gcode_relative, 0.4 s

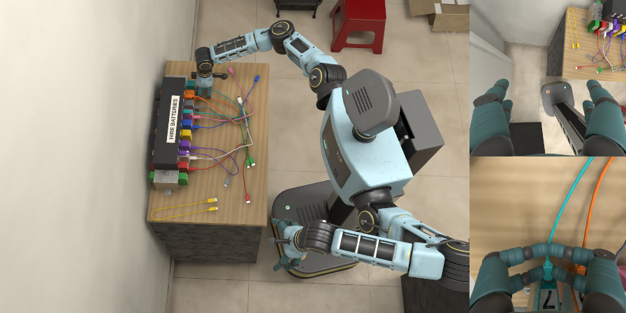R 434 -535 816, 5 -1 -100, 27 96 0, 0, tips 19 -5 108, 19 6 108, -19 12 108, -19 -12 108. L 343 227 1154, 29 -21 -93, -21 -97 15, 112, tips 19 66 131, 19 -66 131, -19 -66 131, -19 66 131. Base. Camera 522 477 2435, -8 -39 -92, -97 22 -1

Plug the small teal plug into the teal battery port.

T1 G91 G1 X4.1 Y-0.9 Z-0.8
T1 M100 (thumb) 0.0 6.3 -7.1
T1 M100 (index) 0.0 -8.6 -11.2
T1 M100 (middle) 0.0 -9.4 -10.2
T1 M100 (ring) 0.0 9.4 -10.1
T2 G91 G1 X-0.4 Y0.2 Z0.1
